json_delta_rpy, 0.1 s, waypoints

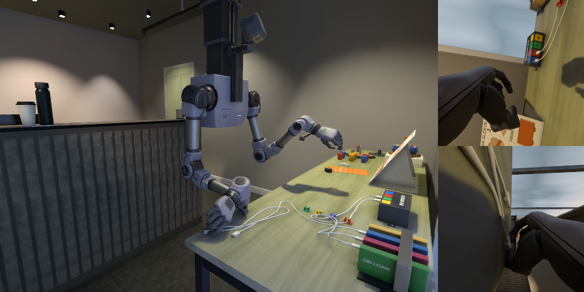R 310 -433 825, -44 -68 -59, 72 -66 22, 2, tips 15 34 109, 22 57 110, 5 44 74, -11 40 66, -27 38 60. L 514 349 1030, 47 50 -73, -84 51 -18, 15, tips 15 -26 108, 23 -67 109, 5 -44 74, -11 -40 66, -27 -38 60. Base. Camera 805 -929 1239, -65 74 -16, 75 66 0

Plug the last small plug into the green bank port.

{"right": {"position": {"x": -0.9, "y": -0.1, "z": -0.6}, "rotation": {"roll": -0.3, "pitch": 0.1, "yaw": 0.5}, "grip": 0.00, "thumb": {"thumb_x": 3.0, "thumb_y": 16.0, "thumb_z": -9.0}, "index": {"index_x": -1.0, "index_y": -17.0, "index_z": -11.0}, "middle": {"middle_x": 0.0, "middle_y": 0.0, "middle_z": -2.9}, "ring": {"ring_x": 0.0, "ring_y": 0.0, "ring_z": -2.9}, "little": {"little_x": 0.0, "little_y": 0.0, "little_z": -2.9}}, "left": {"position": {"x": -0.2, "y": 0.2, "z": 0.0}, "thumb": {"thumb_x": -0.1, "thumb_y": 0.0, "thumb_z": -0.7}, "index": {"index_x": -0.2, "index_y": -0.1, "index_z": 0.0}, "middle": {"middle_x": 0.0, "middle_y": -0.3, "middle_z": 0.0}, "ring": {"ring_x": -0.1, "ring_y": 0.0, "ring_z": 0.1}, "little": {"little_x": 0.0, "little_y": 0.0, "little_z": 0.1}}, "base": {"forward": 0.0, "left": 0.1, "turn_left": 0.0}}
